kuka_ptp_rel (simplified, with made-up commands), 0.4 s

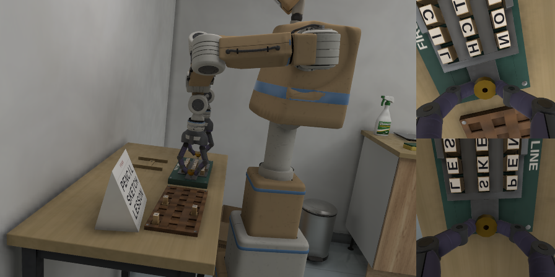R joints 92 14 -128 115 -53 -14 -160, 282 -163 56, 1 3 -100, 97 -23 0, 19, tips 0 -18 145, 0 18 145. L joints 84 -6 -116 87 -64 -5 161, 314 46 48, 0 0 -100, -93 37 0, 19, tips 0 17 145, 0 -18 145. Torso joints 635. Base. Camera 377 1202 443, -9 -97 -23, -99 7 11

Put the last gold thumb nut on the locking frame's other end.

R: PTP_REL {A1 -1.59, A2 -0.45, A3 -0.16, A4 -1.29, A5 -0.07, A6 -1.21, A7 2.90}
R: GRIP(4.7)
L: PTP_REL {A1 -0.25, A2 -0.13, A3 -0.05, A4 -0.46, A5 0.01, A6 0.13, A7 -18.94}
L: GRIP(4.3)
SET_torso({t1 -1.8})
